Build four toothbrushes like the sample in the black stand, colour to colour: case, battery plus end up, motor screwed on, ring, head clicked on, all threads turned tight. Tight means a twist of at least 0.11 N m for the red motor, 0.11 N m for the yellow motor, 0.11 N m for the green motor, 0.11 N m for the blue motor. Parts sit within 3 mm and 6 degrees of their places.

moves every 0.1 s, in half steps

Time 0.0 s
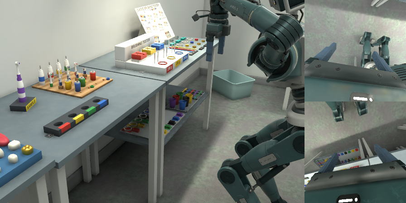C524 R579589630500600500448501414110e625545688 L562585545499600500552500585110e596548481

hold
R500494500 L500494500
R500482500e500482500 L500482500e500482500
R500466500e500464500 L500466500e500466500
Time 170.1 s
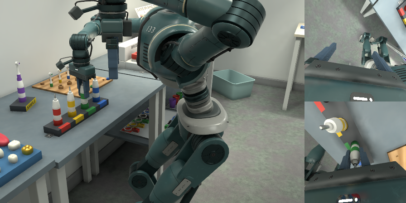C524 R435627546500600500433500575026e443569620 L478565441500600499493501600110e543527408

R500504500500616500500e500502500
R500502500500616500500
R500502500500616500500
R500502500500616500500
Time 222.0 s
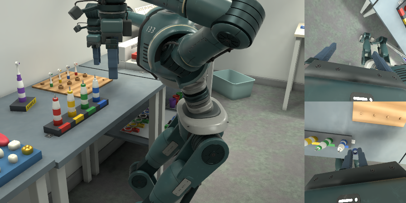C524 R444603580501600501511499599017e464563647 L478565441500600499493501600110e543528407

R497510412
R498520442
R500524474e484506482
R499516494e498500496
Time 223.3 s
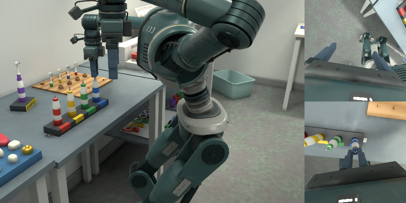C524 R443612564500600500511500599017e454566638 L478565441500600499493500600110e543528407

R500514500
R500508500
hold
hold
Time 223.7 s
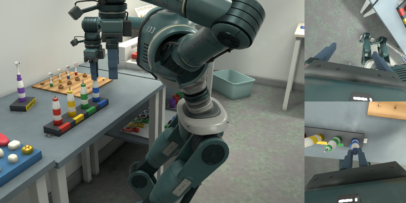C524 R443614564500600500511500599017e454567638 L478565441500600499493501600110e543528407

R500506500
R500510500500500500511
hold
hold
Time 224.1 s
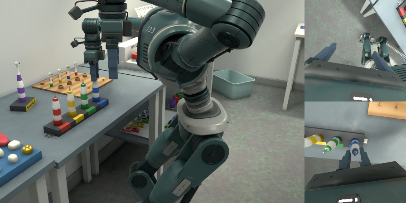C524 R443615564501600500511500599028e454568638 L478565441500600499493501600110e543528407

hold
R500496500
R500478500
R499460502
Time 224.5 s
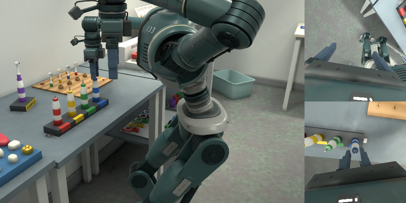C524 R443612564500600500511500599028e454567638 L478565441500600499493501600110e543528407

R486454511
R467458525500504500500
R446472544500508500500
R427484559500510500500
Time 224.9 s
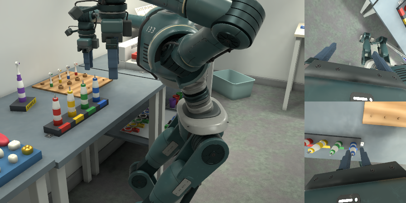C524 R437605569500600500513500599028e457563640 L478565441500600500493500600110e543528407

R417494567500510500500
R415498570500512500500
R416502568502514501500
R416504566502514501500
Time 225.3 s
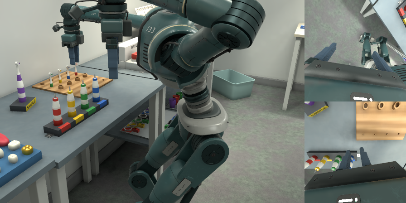C524 R419604584501600500522500597028e461564644 L478565441500600499493500600110e543528407

R416508566502514501500
R415510567502514501500
R416514566500514500500e488498490
R417518564499512502500e483498486
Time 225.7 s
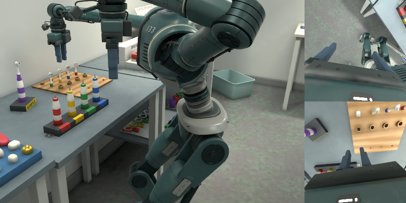C524 R399606600501600500534500594028e459564643 L478565441500600499493500600110e543528407

R417526564500512503500e478502480
R420536561502512501500
R432550553502510501500
R446562541502508501500
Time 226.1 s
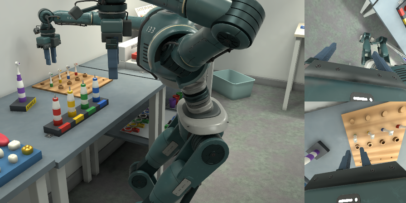C524 R383615613501600500541500591028e454566637 L478565441500600500493500600110e543528407

R468558523
R487544507502502501500
R496524499
hold
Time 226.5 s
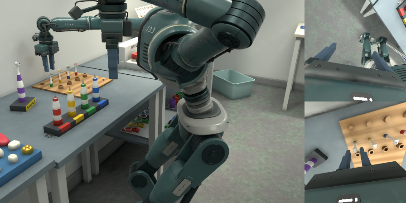C524 R380623615501600500542499591028e452569635 L478565441500600499493500600110e543528407

hold
R501500498
hold
R500504500
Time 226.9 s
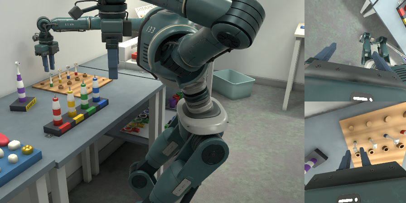C524 R380623615500600500542499591028e452569635 L478565441500600499493501600110e543528407

R500526500
R500550500
R500570500
R501576498
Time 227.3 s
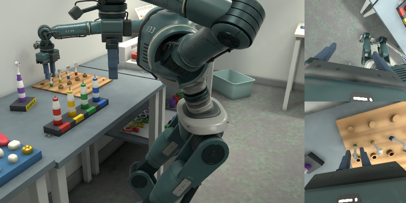C524 R380634615501600500542499591028e452573634 L478565441500600499493500600110e543528407

R501564498
R500544500
R500520500
R500506500
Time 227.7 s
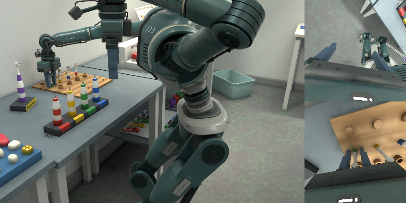C524 R380642615501600500542499591028e452577633 L478565441500600499493500600110e543528407

hold
R499500502500500500472
hold
hold
hold
